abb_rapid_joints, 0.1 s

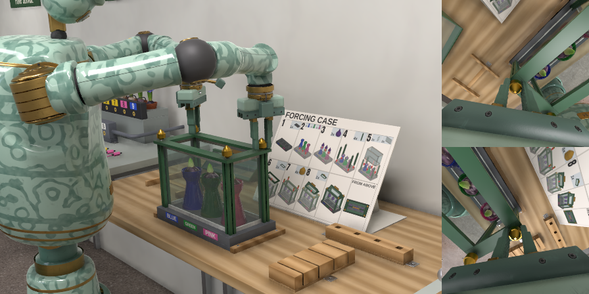R joints 107 4 -105 66 -104 98 -75, 541 -5 247, 0 1 -100, 97 25 0, 23. L joints 111 58 -103 128 127 -102 76, 380 236 247, 0 0 -100, -41 -91 0, 23. Torso joints 340. Base. Camera 328 -1405 600, 7 97 -24, 99 -9 -5
T_ROB_R: MoveAbsJ [107.2,4.5,-104.6,66.4,-104.5,98.0,-75.2], vmax, fine, tool0;
T_ROB_R: g_MoveTo 23.5;
T_ROB_L: MoveAbsJ [111.0,58.2,-103.2,127.9,126.8,-102.2,76.4], vmax, fine, tool0;
T_ROB_L: g_MoveTo 23.4;
Set_torso [339.9];
Set_base [0.0,0.0,0.0];

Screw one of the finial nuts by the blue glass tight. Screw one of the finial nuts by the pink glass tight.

T_ROB_R: MoveAbsJ [106.9,4.7,-104.0,66.5,-105.2,98.3,-63.2], vmax, fine, tool0;
T_ROB_R: g_MoveTo 17.4;
T_ROB_L: MoveAbsJ [109.5,58.5,-101.2,128.0,127.1,-103.5,65.2], vmax, fine, tool0;
T_ROB_L: g_MoveTo 17.4;
Set_base [0.0,0.1,0.0];
